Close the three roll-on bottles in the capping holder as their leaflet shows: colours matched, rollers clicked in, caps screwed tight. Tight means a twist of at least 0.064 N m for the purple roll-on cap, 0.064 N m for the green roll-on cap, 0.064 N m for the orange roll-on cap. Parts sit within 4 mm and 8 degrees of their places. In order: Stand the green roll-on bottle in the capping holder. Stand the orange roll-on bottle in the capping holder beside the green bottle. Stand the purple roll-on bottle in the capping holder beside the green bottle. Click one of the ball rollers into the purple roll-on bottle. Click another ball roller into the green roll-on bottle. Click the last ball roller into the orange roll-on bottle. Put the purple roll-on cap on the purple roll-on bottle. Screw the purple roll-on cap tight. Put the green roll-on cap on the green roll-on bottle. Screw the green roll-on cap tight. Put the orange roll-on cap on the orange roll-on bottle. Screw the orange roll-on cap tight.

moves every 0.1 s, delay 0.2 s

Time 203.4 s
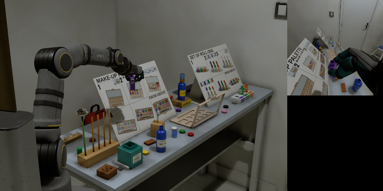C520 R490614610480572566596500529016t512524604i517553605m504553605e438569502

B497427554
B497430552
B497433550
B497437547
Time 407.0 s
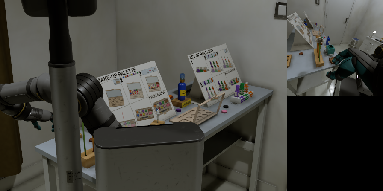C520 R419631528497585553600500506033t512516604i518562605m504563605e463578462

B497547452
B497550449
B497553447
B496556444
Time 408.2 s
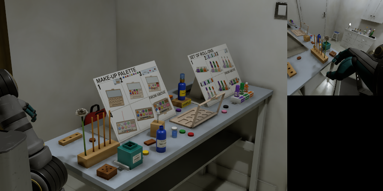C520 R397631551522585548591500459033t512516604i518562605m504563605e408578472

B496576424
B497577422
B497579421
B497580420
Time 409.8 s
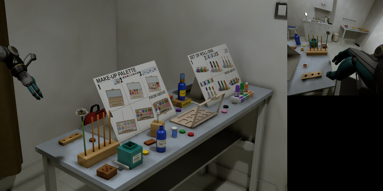C520 R394631611552585511522499402033t512516604i518562605m504563605e337578558

B497577423
B497576424
B497574426
B497572428
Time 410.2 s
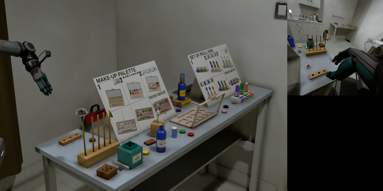C520 R402631624553585500500499400033t512516604i518562605m504563605e334578585

B496570430
B496568432
B497565435
B497563437
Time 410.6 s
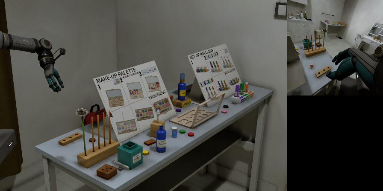C520 R411631634552585489481499402033t512516604i518562605m504563605e337578609

B497560440
B496558442
B497555445
B497552448
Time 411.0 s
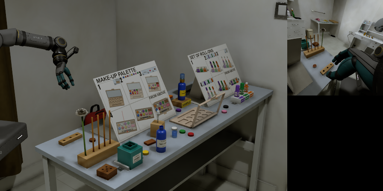C520 R420631641549585481464499407033t512516604i518562605m504563605e343578629

B497549452
B497545455
B497542457
B497539461
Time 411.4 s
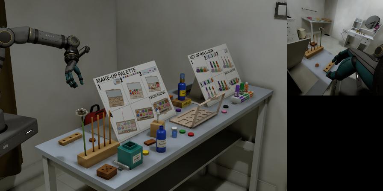C520 R428631645546585474451499413033t512516604i518562605m504563605e350578644

B497536464
B497532468
B498528472
B498524476
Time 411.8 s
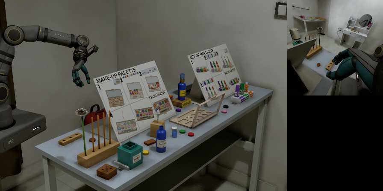C520 R435631648543585469443499418033t512516604i518562605m504563605e357578655

B498521479
B498517483
B499513487
B499509491
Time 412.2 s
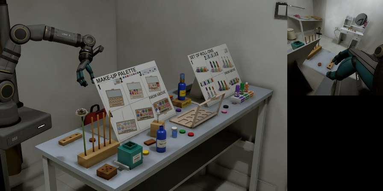C520 R439631649541585467438499421033t512516604i518562605m504563605e361578660

B499505494
hold
hold
hold
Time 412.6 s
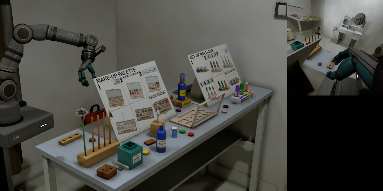C520 R440631649541585466436499423033t512516604i518562605m504563605e363578663

hold
B500501500
B500506499
B500513498
B500522497
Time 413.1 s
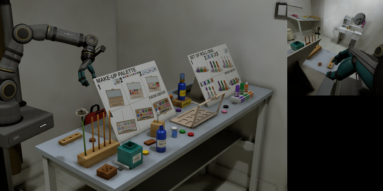C520 R440631649541585466436500423033t512516604i518562605m504563605e363578663

B501530496
B501538495
B501545494
B501552493
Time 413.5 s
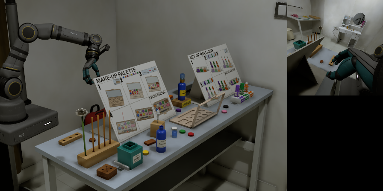C520 R445631656540585466436500424033t512516604i518562605m504563605e367578669

B502558492
B502564491
B502568491
B502572490
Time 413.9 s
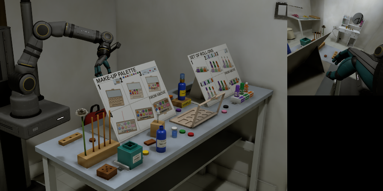C520 R460631674540585465434500425033t512516604i518562605m504563605e383578690

B502574490
B502576490
B502577490
B502577489
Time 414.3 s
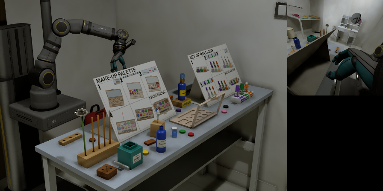C520 R475631692539585464432499427033t512516604i518562605m504563605e397578707

B502576489
B502574490
B502571491
B502567491
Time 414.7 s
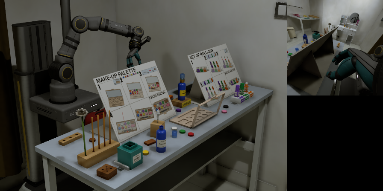C520 R494631713537585462430499429033t512516604i518562605m504563605e416578730

B502562491
B501557492
B501551493
B501544494
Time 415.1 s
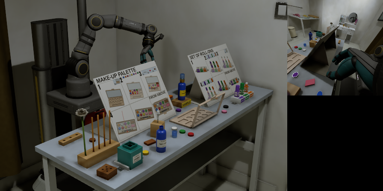C520 R513631732536585461428499431033t512516604i518562605m504563605e438578754

B501536495
B501528496
B500520497
B500512499
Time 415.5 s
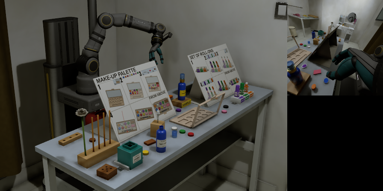C520 R522631741536585461427499432033t512516604i518562605m504563605e446578763

hold
hold
hold
hold
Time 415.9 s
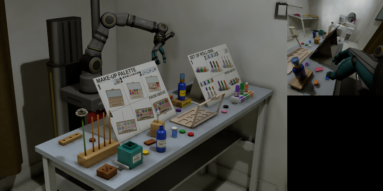C520 R525631744536585461427499432033t512516604i518562605m504563605e450578768

R502506498501500501500
R504514495502501502500
R509530489504502504500
R515544484508503506500
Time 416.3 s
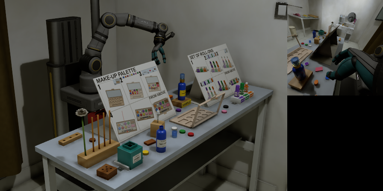C520 R525632744535585461427499432033t512516604i518562605m504563605e450578768

R519558478515501513500
R522565475522497518500
R521567474526492523500
R519563477526489524500
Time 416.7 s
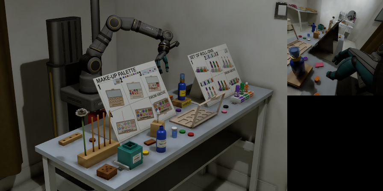C520 R530649739524593472426499433033t512516604i518562605m504563605e462585769

R515550482521489519500
R511536488515492513500
R506520493508495507500
hold
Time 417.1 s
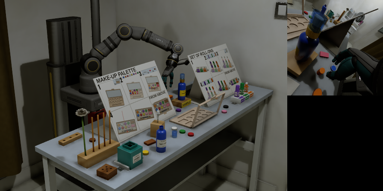C520 R535666734504600495433499426033t512516604i518562605m504563605e473594764

R501502498
hold
hold
hold
R500505499t501503500i500499500m500499500
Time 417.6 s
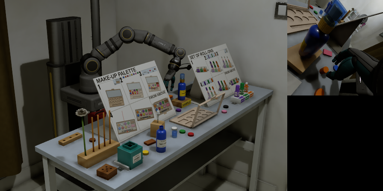C520 R536669733500600500435500424033t512516604i518562605m504563605e477598762

R500511499501500500500t501507499i500496499m500497499
R500520499t501503500i500499500m500499500
R500526499t500499500m500499500
R500525499
R500520499
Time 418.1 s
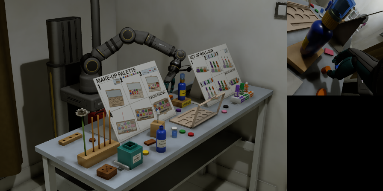C520 R536674733500600500435500424028t513520604i518560605m504561605e478600762

R500511499
hold
hold
Rt500502500i500498500m500497500
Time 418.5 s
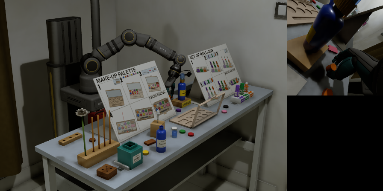C520 R536679733500600500435500424030t513518604i518560605m504561605e479602762

Rt500504500i500496500m500495500
Rt500504500i500495500
Rt500504500i500495500m500495500
Rt500504500i500495500m500495500
Rt500504500i500495500m500495500
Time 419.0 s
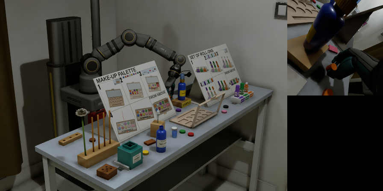C520 R536680733500600500435500424023t513521604i518557605m504557605e479602762

Rt500504500i500495500m500495500
Rt500502499i500498499m500499499
Rt501510497i500495498m500497498
Rt501517494i499491496m500495497
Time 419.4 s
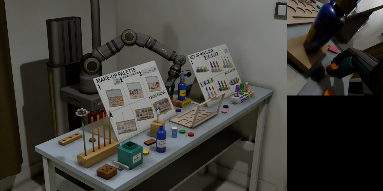C520 R536680733500600500435500424016t513523605i518552606m504552606e479602762

Rt502519494i499489496
Rt501512497i499493498m500496499
Rm500496498
Rt500511497i500493498
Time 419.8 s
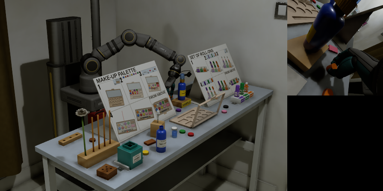C520 R536680733500600500435500424013t513526604i517551605m504552605e479602762

hold
hold
R499493499500499499500
R498485497499496499500
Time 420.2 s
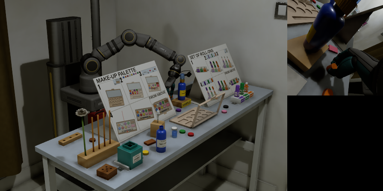C520 R536680733500600500435500424014t513525604i518551605m503552605e479602762

R492471491498487497500
R487459482497477496500
R486447472497465494500
R492440464497457492500t501512496
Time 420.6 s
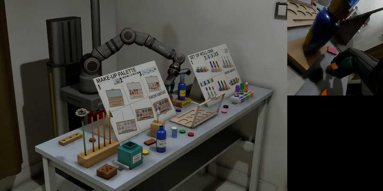C520 R536676732501600500438500422014t513525604i518551605m503552605e477599763

R503437460497453489500t501514496i499491497m500494498
R515436458497452487500t501516495i499490496
R524436459498454485500
R529438459500458483500
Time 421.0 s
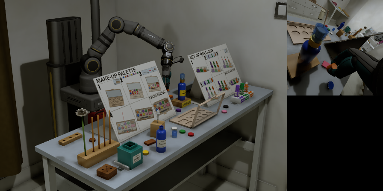C520 R534656721512599500482502402013t513526604i518551605m503552605e456579757

R529442461502463483500t502516494m501493497
R527447463504469484500
R522451464504475485500
R517453465505479486500
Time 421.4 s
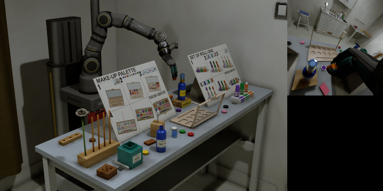C520 R543637709527596509528502404013t513526604i518551605m503552605e447574749

R511454462506483486500
R504454459507484486500
R495456455507486487500
R487460455507487488500
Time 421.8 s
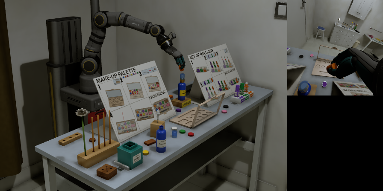C520 R549622698537590522549501413013t513526604i518551605m503552605e446574743

R484469462505490491500
R486480472504492494500t500514496m501494498
R491489483t500510497i500493498m501495498
hold
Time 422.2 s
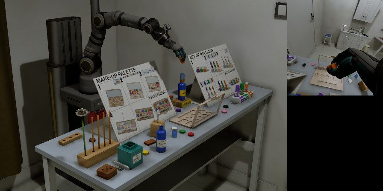C520 R546611686543584533560501420013t513526604i518551605m503552605e446575738

hold
hold
hold
B500499500
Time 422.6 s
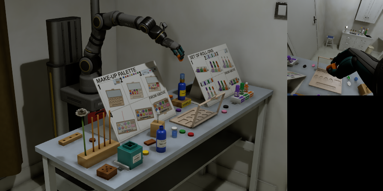C520 R544608682544582536563501422014t513525604i518551605m504552605e446575735

B499496502
B499490504
B498484506
B497479508
B496474510
